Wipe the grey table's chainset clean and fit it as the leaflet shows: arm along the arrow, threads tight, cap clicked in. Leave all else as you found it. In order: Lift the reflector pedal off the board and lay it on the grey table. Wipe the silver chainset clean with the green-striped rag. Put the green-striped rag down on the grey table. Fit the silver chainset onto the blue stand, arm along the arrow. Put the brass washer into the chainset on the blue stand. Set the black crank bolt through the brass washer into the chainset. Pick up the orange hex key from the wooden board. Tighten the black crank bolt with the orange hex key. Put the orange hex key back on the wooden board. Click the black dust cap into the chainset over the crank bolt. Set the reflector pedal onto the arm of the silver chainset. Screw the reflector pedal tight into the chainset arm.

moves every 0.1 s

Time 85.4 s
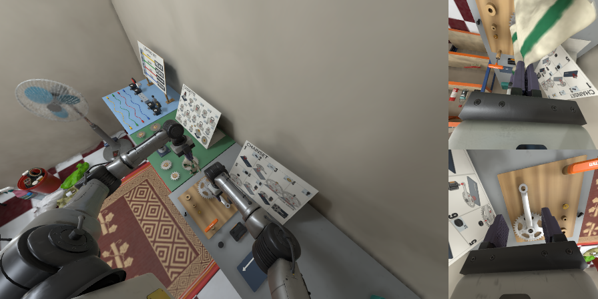C557 R503691309518597481427500432060e539626253 L460671349526593473573500568002e393630300 E535557

hold
hold
hold
hold
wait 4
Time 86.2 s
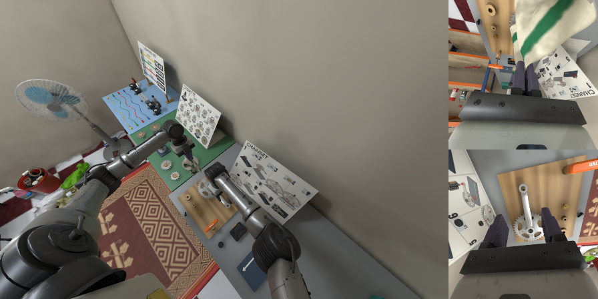C557 R503691309518597481427500432060e539626253 L460671349526593473573500568002e393630300 E535557

Re504491506
Re507485510
Re506484511
Re504484510
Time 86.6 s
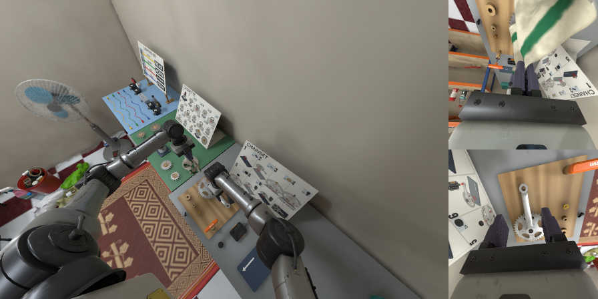C557 R503691309518597481427501432060e541621256 L460671349526593473573500568002e393630300 E535557

Re503484510
hold
Re501495503
hold
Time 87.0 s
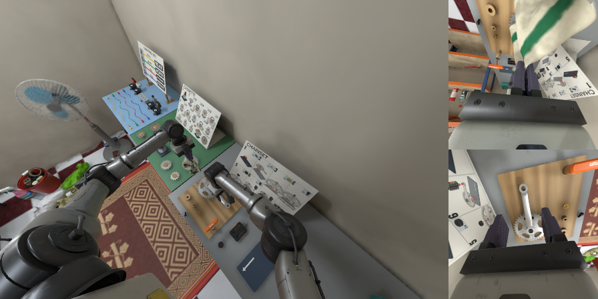C557 R503691309518597481427500432060e542616259 L460671348526593473573500568002e393630300 E535557

hold
hold
B499500497
B497500490
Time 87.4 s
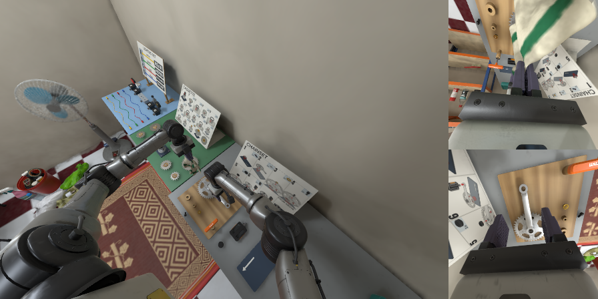C557 R503691310518597481427500432060e542616259 L460671349526593473573500568002e393630300 E535557

B494501480
B491502470
B488502461
B485502454
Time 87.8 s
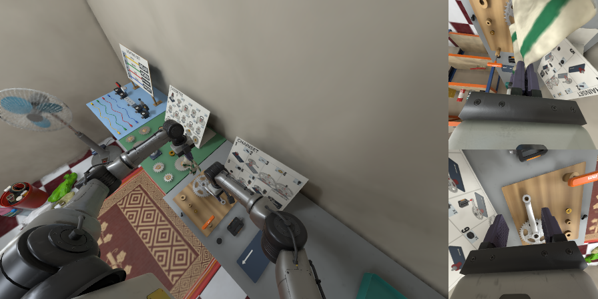C557 R503691310518597481427500432060e542616261 L460671349526593473573500568002e392630299 E535557

B483503446
B480502439
B478500433
B476500429
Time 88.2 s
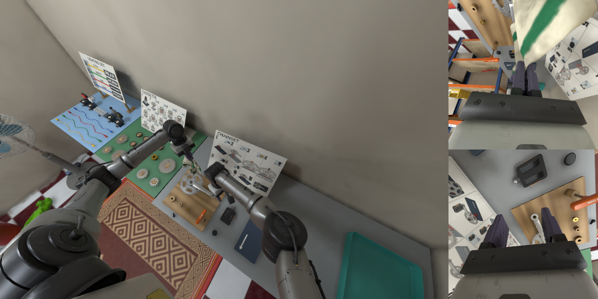C557 R503691309518597481427500432060e541616262 L460671348526593473573500568002e391630299 E535557

B475499425
B474496422
B473495421
B473494420
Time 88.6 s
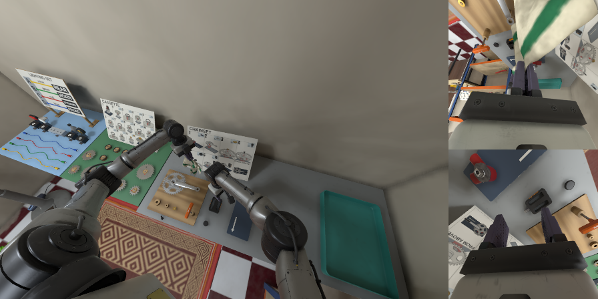C557 R503691309518597481427500432060e541616262 L460671348526593473573500568002e391630299 E535557

B474492421
B475490423
B477489426
B480490431
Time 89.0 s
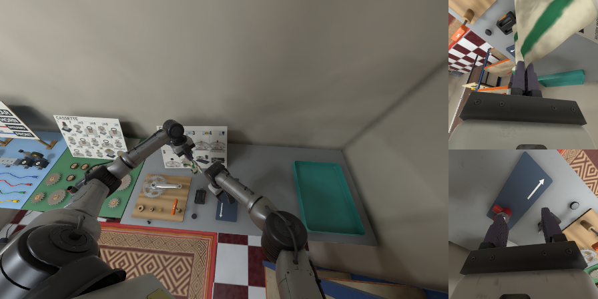C557 R503691309518597481427500432060e541616262 L460671348526593473573500568002e391630299 E535557

B482490436
B485489442
B487490448
B489492456
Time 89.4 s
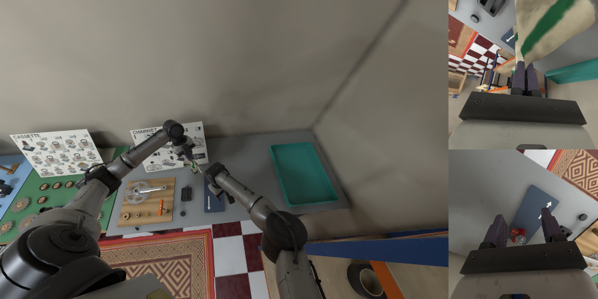C557 R503691309518597481427500432060e541616261 L460671348526593473573500568002e392630300 E535557

B492493465
B495494474
B496496483
B498499492
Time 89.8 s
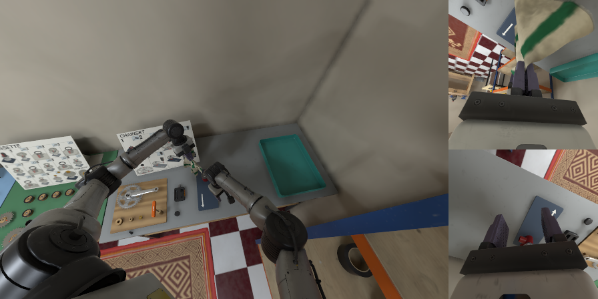C557 R503691309518597481427500432060e542616259 L460671348526593473573500568002e393630300 E535557

hold
hold
hold
hold
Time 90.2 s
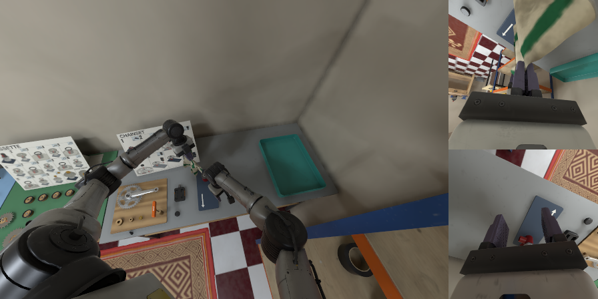C557 R503691309518597481427500432060e542616259 L460671349526593473573500568002e393630300 E535557

hold
Re499508495
Re498516491
Re496518489
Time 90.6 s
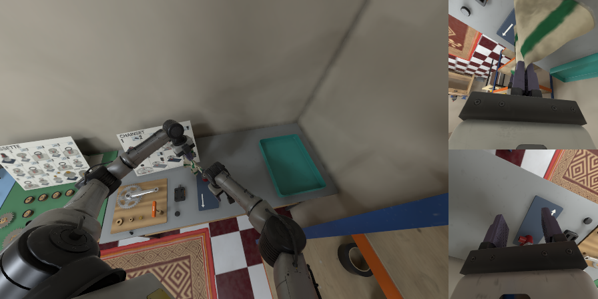C557 R503691309518597481427500432060e542619257 L460671348526593473573500568002e393630300 E535557

Re495517489
Re493516489
R500500500e492516489
Re491514490
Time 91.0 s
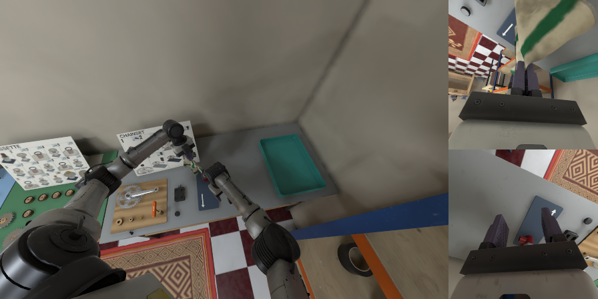C557 R503691309518597481427500432060e539626252 L460671349526593473573500568002e393630300 E535557

hold
hold
hold
hold
